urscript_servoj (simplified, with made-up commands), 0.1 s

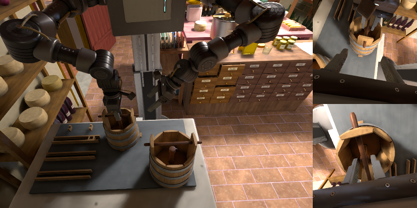R joints 81 28 -111 114 -68 -17 -90, 419 -192 183, 1 2 -100, 99 -12 0, 29. L joints 83 20 -111 106 -28 -1 -108, 438 -40 263, -8 -67 -74, -99 12 0, 80. Torso joints 937. Base. Camera 973 -92 774, -71 10 -70, 16 99 -1
right: servoj([1.4193, 0.4955, -1.9459, 1.9843, -1.1898, -0.3015, -1.5702])
right: rq_move(188)
left: servoj([1.4494, 0.3577, -1.9394, 1.8556, -0.4873, -0.0233, -1.8790])
left: rq_move(71)
set_torso([0.937])
set_base([0.000, 0.000, 0.0000])

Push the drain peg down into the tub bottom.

right: rq_move(222)
set_base([0.000, 0.000, -0.0004])
